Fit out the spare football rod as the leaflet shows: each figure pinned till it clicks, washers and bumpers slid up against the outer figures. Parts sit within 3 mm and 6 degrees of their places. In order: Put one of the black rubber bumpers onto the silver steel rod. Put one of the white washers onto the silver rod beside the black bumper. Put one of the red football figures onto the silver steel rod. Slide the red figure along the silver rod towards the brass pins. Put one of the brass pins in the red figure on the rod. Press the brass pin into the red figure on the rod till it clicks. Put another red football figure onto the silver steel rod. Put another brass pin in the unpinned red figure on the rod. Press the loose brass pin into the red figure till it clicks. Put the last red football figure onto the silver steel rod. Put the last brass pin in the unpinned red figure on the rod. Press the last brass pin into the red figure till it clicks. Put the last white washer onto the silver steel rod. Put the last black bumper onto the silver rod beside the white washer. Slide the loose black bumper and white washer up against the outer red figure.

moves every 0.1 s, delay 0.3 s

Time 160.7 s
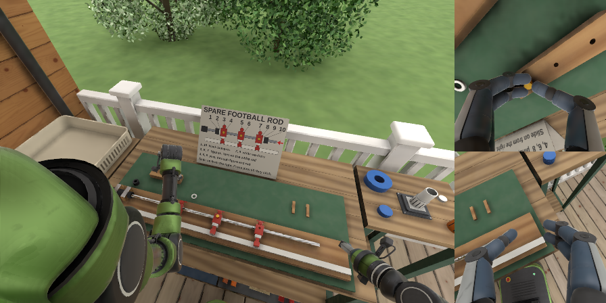C546 R607665300538578550579502438042t500470645i512529647m488529646e545658205 L437698396500600500445500584003t500511629i512492631m488490631e455654296 E529547

R538494490503507495500 Lt500496498
R522497494
R511499497501502498500
hold
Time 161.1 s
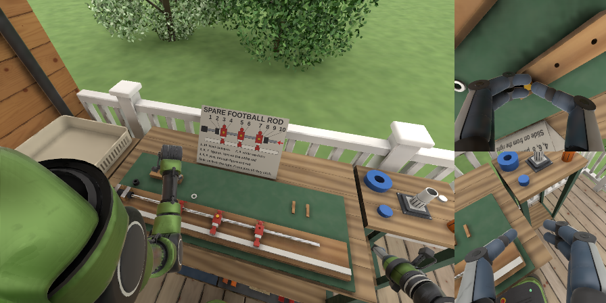C546 R626662296549572550571501430042t500470645i512529647m488529646e548658210 L437699396500600500445500584001t500510628i512493630m488491630e455654296 E529547

R501501499500501499500
hold
hold
hold
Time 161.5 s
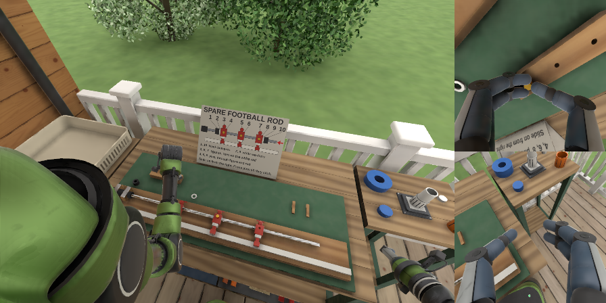C546 R629661295551570550570500429042t500470645i512529647m488529646e548658211 L437699396500600500445500584001t500510628i512493630m488491630e455654296 E529547

L500500499
L500498499
L500495499
L500492500
L500488500
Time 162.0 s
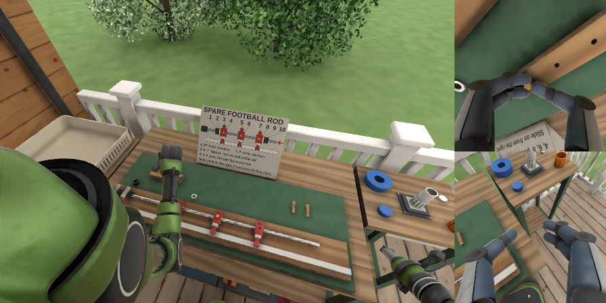C546 R629661295551570549570500428042t500470645i512529647m488529646e548658211 L437698396500600500445500584001t500510628i512493630m488491630e455654296 E529547

L500484499
L502479498500501500500
L505475496
L515473489499503500500
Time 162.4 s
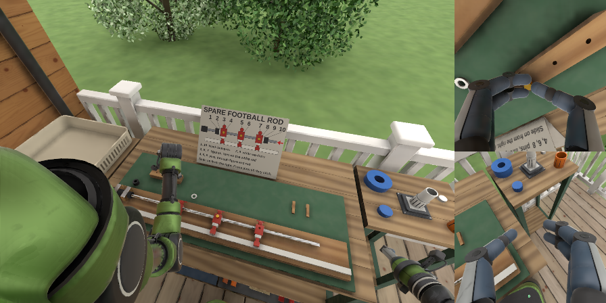C547 R627668292552570549569500428042t500470645i512529647m488529646e545665208 L436701395500600500446500584001t500510628i512493630m488491630e453660295 E529547

L526474481499505500500
L541480471498507499500
L552486464498508499500
L559493459498508499500
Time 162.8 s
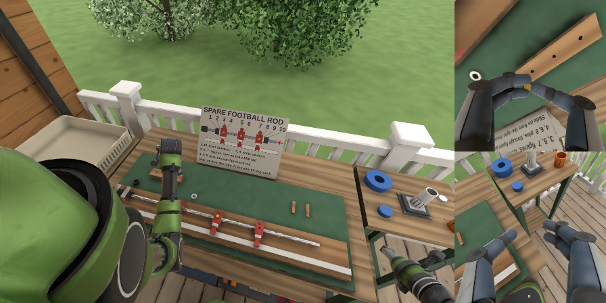C547 R627668292552570549569500428042t500470645i512529647m488529646e545665208 L440693392500600500449500586001t500510628i512493630m488491630e454661294 E529547

L562497457499508500500
L563500456499507500500
L563501455499507500500
L563501455499507499500
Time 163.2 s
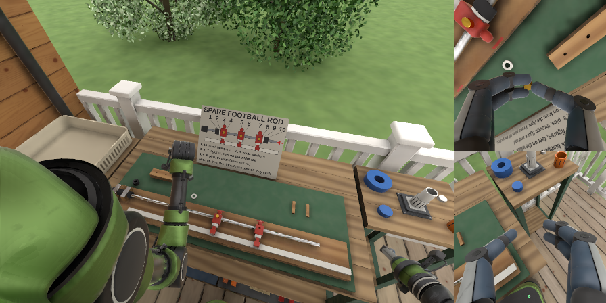C546 R629661295551570549570500428042t500470645i512529647m488529646e548658211 L459682381500600498456501590000t500510628i512493630m488491630e460657286 E529547

L563501456499508499500
L563501456499508499500
L563501456499507500500
L564501456500507500500
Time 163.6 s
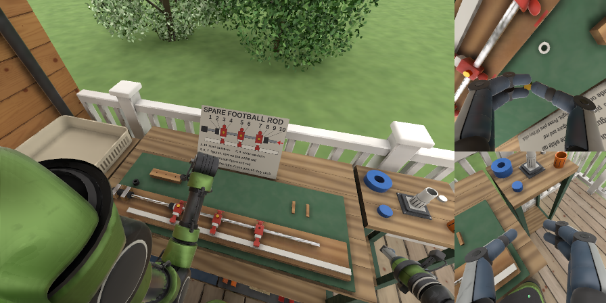C546 R629661295551570549570500428042t500470645i512529647m488529646e548658211 L480682367500600498463502593000t500510628i512493630m488491630e461658276 E529547

L564502455500507500500
L564502455500507499500
L563502456500507499500
L561503457501507499500
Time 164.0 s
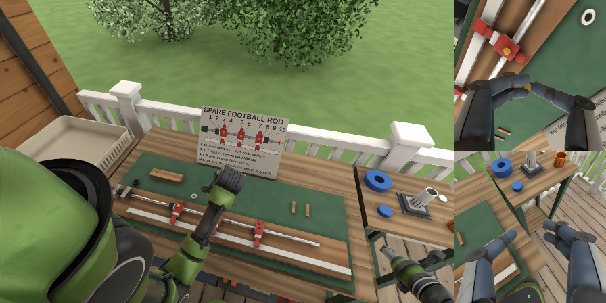C546 R629661296551570549570500428042t500470645i512529647m488529646e548658211 L502682352499600498471501596000t500510628i512493630m488491630e461659272 E529547

L557504460501506499500
L547505467501505499500
L534505476500504499500
L520504486500503499500
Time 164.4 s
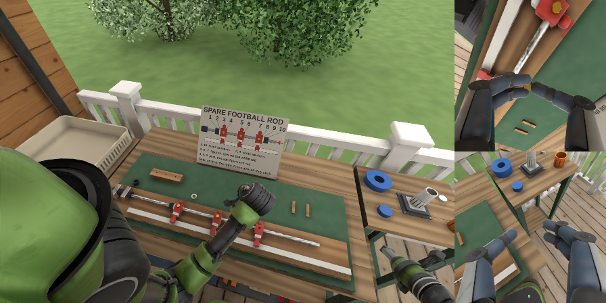C546 R629661296551570549570500428042t500470645i512529647m488529646e548658211 L522683339499600500479500598000t500510628i512493630m488491630e463658272 E529547

hold
hold
hold
hold
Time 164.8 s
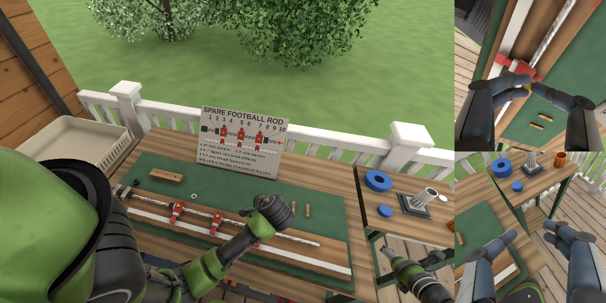C546 R629661296551570549570500428042t500470645i512529647m488529646e548658211 L531684333499600500482500598000t500510628i512493630m488491630e466658272 E529547

hold
L500502500
L500505500
L500507500
L500508500
L499507500
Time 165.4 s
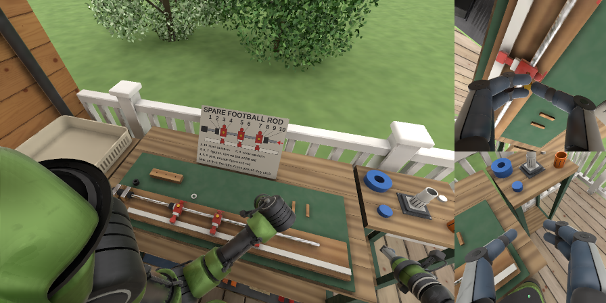C546 R629661296551570549570500428042t500470645i512529647m488529646e548658211 L531684333500600500483500598000t500510628i512493630m488491630e466658272 E529547

L499507500
L499507500
L500508499
L500508499
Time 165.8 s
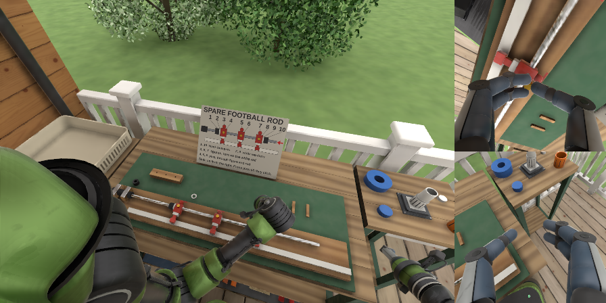C546 R629661296551570549570500428042t500470645i512529647m488529646e548658211 L531687333500600500483500598000t500510628i512493630m488491630e465658272 E529547

L500508499
L499508500
L499508500
L499508500
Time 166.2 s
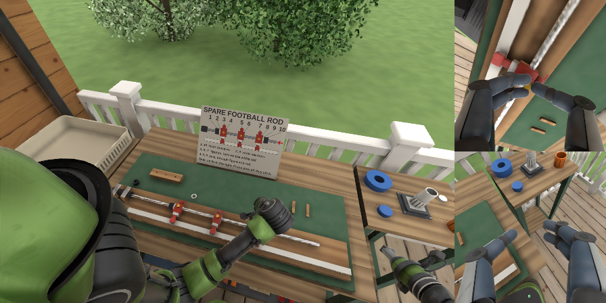C546 R629661296551570549570500428042t500470645i512529647m488529646e548658211 L531689333500600500483500598000t500509628i512493630m488491630e464658272 E529547

L499509499
L499508499
hold
hold
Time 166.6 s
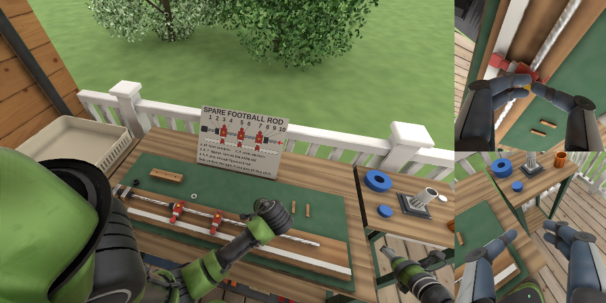C546 R629661296551570549570500428042t500470645i512529647m488529646e548658211 L531691333500600500483500598000t500509628i512493630m488492630e464658271 E529547

hold
L500501500
hold
hold
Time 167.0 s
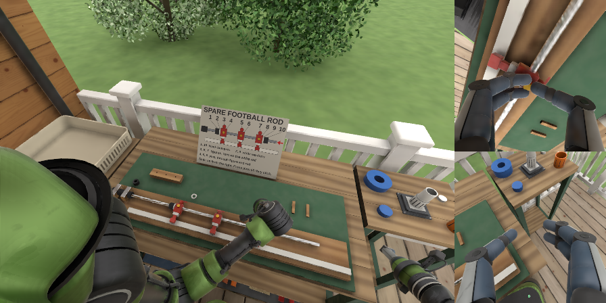C546 R629661296551570549570500428042t500470645i512529647m488529646e548658211 L531691333500600500483500598000t500509628i512493629m488492630e464658271 E529547

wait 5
Li500503499
Lt500498499i500502499m500503499
Lt500502500i500497500m500498500
Lt500506502i500493501m500494501
Lt500507502i500492501m500493501
Li500492501m500494500
Li500494501m500496500
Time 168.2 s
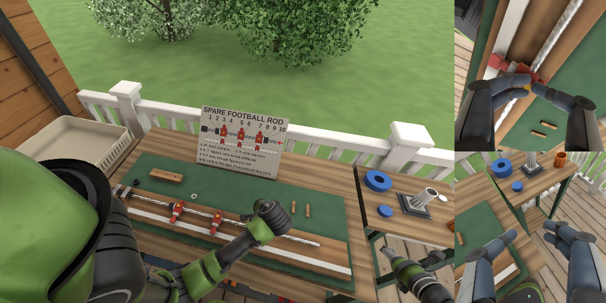C546 R629661296551570549570500428042t500470645i512529647m488529646e548658211 L531691333500600500483500598004t500511628i512491629m488490630e464658271 E529547

Li500498500m500499500
hold
L499498499i500501500
L499494499
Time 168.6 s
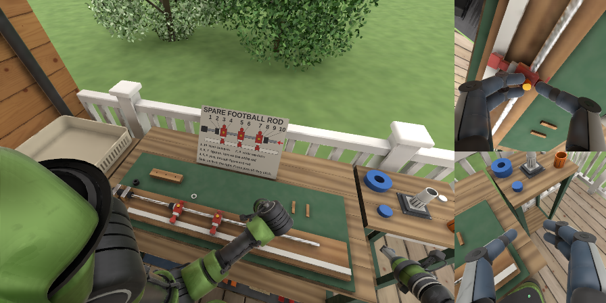C546 R629661295551570549570500428042t500470645i512529647m488529646e548658211 L531692333500600500483500598016t500516630i512483631m488484631e464658271 E529547

L499490500i500501500
L500487500
L500489497
L501494493
L501499489
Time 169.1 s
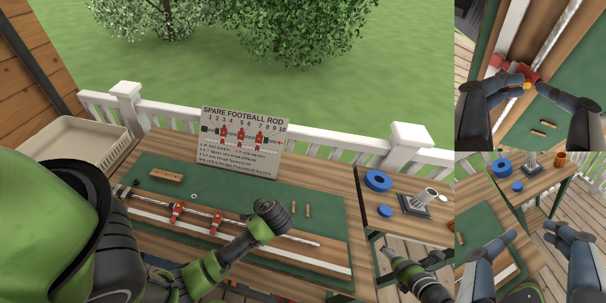C546 R629661295551570549570500428042t500470645i512529647m488529646e548658211 L531689333500600500483500599016t500516630i512484631m488484631e464658272 E529547

L502502486
L501505488
L501508492
L500510496
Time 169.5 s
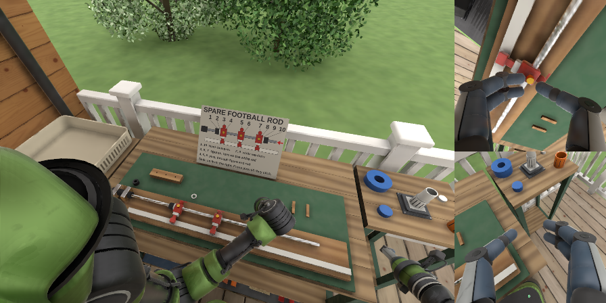C546 R629661295551570549570500428042t500470645i512529647m488529646e548658211 L532687330500600500483500598015t500516630i512484631m488484631e464658271 E529547

L500511499
L499511500
L499512500
L499511500
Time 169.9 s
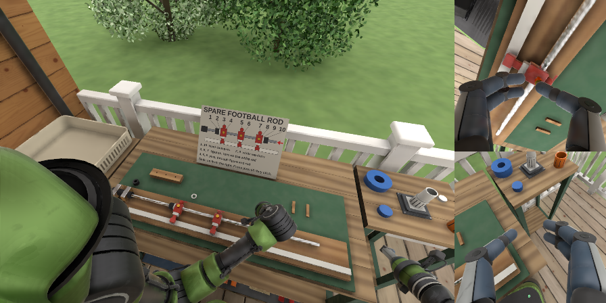C546 R629661296551570549570500428042t500470645i512529647m488529646e548658211 L532689328500600500483500598015t500516629i512484631m488484631e463658270 E529547

Lt500503503
Lt500504503
Lt500504504
Lt500505504
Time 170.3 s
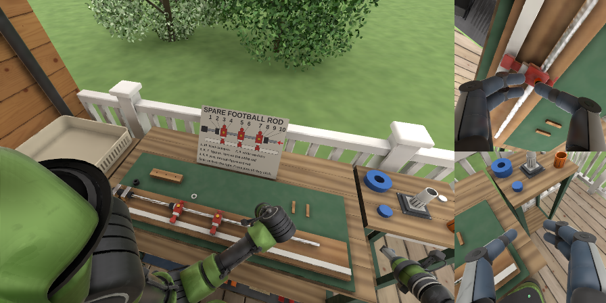C546 R629661296551570549570500428042t500470645i512529647m488529646e548658211 L532691328500600501483499598013t500514627i512484631m488484631e463659270 E529547

hold
L500505500t500505505
L500501500t500506505
L499495500
L499486500t500506505
L499479500t500505503
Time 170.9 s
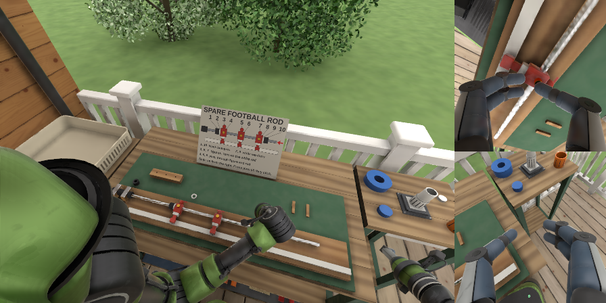C546 R629661296551570549570500428042t500470645i512529647m488529646e548658211 L532691328500600501483499598014t500515628i512484631m488484631e463659270 E529547

L500477500t500499499
L500482499t500497497
L500489500t500496497
hold
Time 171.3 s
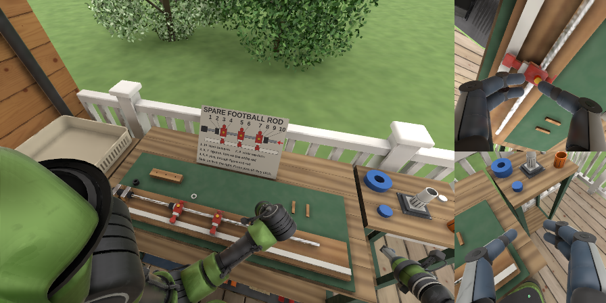C546 R629661296551570549570500428042t500470645i512529647m488529646e548658211 L532686328500600500483500598020t500521633i512484631m488484631e464658271 E529547

hold
hold
L498501500t500501500i500499500m500499500
L493501503500497500500t500509500i500491500m500491500
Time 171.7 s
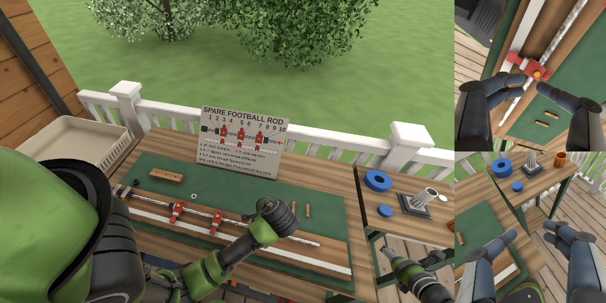C546 R629661296551570549570500428042t500470645i512529647m488529646e548658211 L532682328500600500483500598016t500517630i512484631m488484631e465658272 E529547

L485501509500494500500t500510500i500490500m500490500
L471501517500490500500
L459501525500486500500
L449501531500482500500
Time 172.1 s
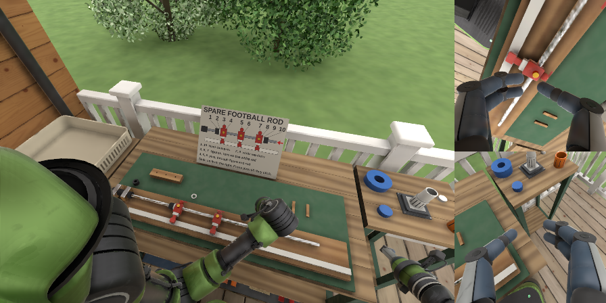C546 R629661296551570549570500428042t500470645i512529647m488529646e548658211 L530682329500600500480500598028t500523630i512478631m488478631e465658272 E529547

L444502534500480500500
L442501536501479500500
L442501536501479500500
L441501537501479500500
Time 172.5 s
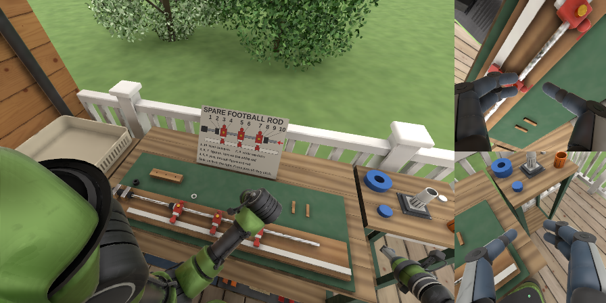C546 R629661296551570549570500428042t500470645i512529647m488529646e548658211 L515682339500600499462501593036t500527630i512474631m488474631e461659270 E529547

L441502537500479501500
L441502537500479501500
L441502536500478501500
L442504536501478501500
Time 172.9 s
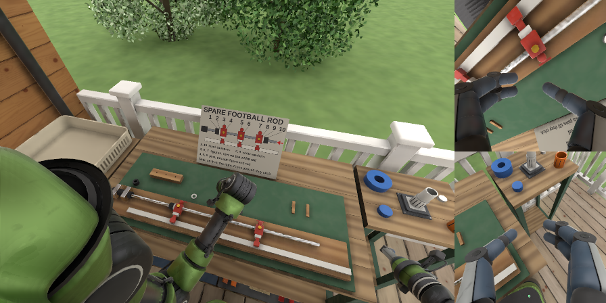C546 R629661295551570549570500428042t500470645i512529647m488529646e548658211 L496682351501600500441501581036t500527630i512474631m488474631e460659271 E529547

L444509535501478501500
L448517532501478501500
L453523529501478501500
L464524523501481501500
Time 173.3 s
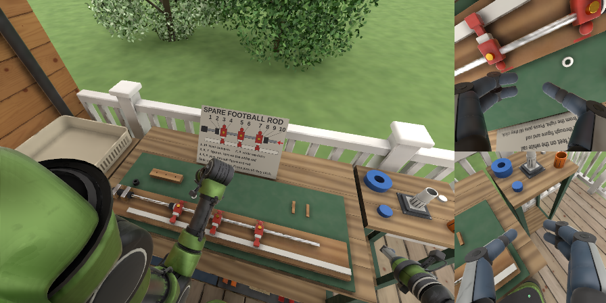C546 R629661295551570549570500428042t500470645i512529647m488529646e548658211 L477683363501600499423501564036t500527630i512474631m488474631e461658276 E529547

L474521516501486501500
L485514508500492501500
hold
L498503501
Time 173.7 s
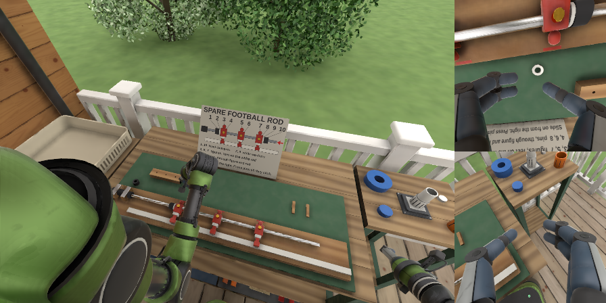C546 R629661295551570549570500428042t500470645i512529647m488529646e548658211 L464691371501600500411501545036t500527630i512474631m488474631e461657282 E529547

hold
hold
hold
L500504499
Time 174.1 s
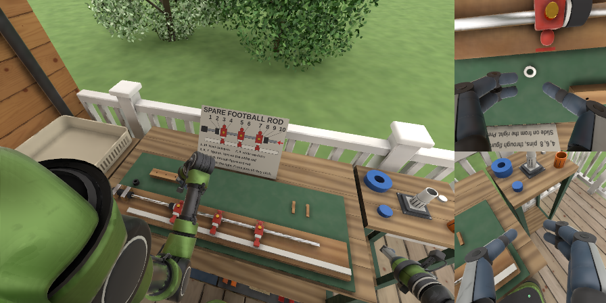C546 R629661295551570549570500428042t500470645i512529647m488529646e548658211 L462692372500600500409500542036t500527630i512474631m488474631e461657283 E529547

L500508499
L500515498
L500520498
L500523498
L501522499
L500519499
